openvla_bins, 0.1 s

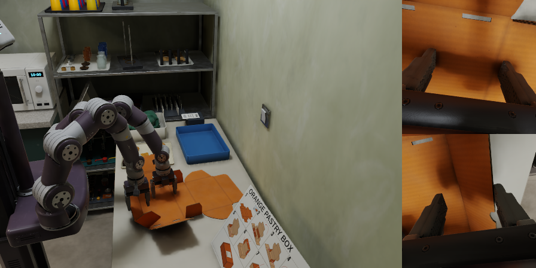R -271 305 1376, -2 88 47, -93 16 -34, 71. L -177 284 1534, -2 88 48, 94 -15 30, 93. Base. Camera 1803, 2 -88 -48

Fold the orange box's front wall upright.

136 124 129 128 128 128 189 128 128 128 128 128 128 255 128 128 128
